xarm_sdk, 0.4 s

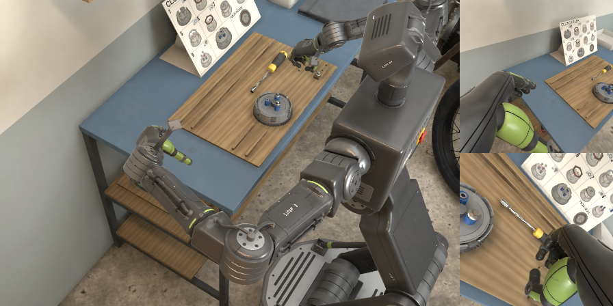R 397 -363 116, -6 -17 -98, 100 -1 -6, 5, tips 17 32 106, 18 62 107, 6 43 74, -10 40 66, -21 39 59. L 424 305 358, -21 -61 -77, -94 33 -1, 96, tips 15 12 123, 21 -106 124, 4 -106 125, -13 -107 122, -28 -104 102. Base. Camera -167 980 1434, 34 -53 -78, -84 -55 1
right.set_servo_cartesian([396.8, -362.9, 115.6, -176.5, 9.6, 89.8])
right.set_gripper_position(48)
right.move_thumb(17.4, 32.3, 106.1)
right.move_index(17.9, 62.2, 107.2)
right.move_middle(6.3, 43.3, 73.9)
right.move_ring(-9.7, 40.2, 65.7)
right.move_little(-21.5, 39.1, 59.3)
left.set_servo_cartesian([424.3, 305.2, 358.2, -179.5, -39.9, -109.8])
left.set_gripper_position(850)
left.move_thumb(15.0, 12.0, 123.1)
left.move_index(21.1, -105.7, 124.2)
left.move_middle(4.0, -106.2, 125.3)
left.move_ring(-12.5, -106.9, 121.5)
left.move_little(-28.1, -104.4, 102.2)
base.move(0.0, 0.0, 0.0)

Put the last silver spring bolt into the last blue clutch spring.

right.set_servo_cartesian([380.7, -419.4, 79.8, -175.9, 15.7, 73.1])
right.set_gripper_position(61)
right.move_thumb(17.4, 30.9, 106.0)
right.move_index(17.9, 62.2, 108.2)
right.move_middle(6.3, 43.3, 74.9)
right.move_ring(-9.8, 40.2, 66.4)
right.move_little(-21.4, 39.1, 60.1)
left.set_servo_cartesian([424.2, 305.2, 358.2, -179.5, -40.0, -109.8])
base.move(0.0, -0.1, 0.0)
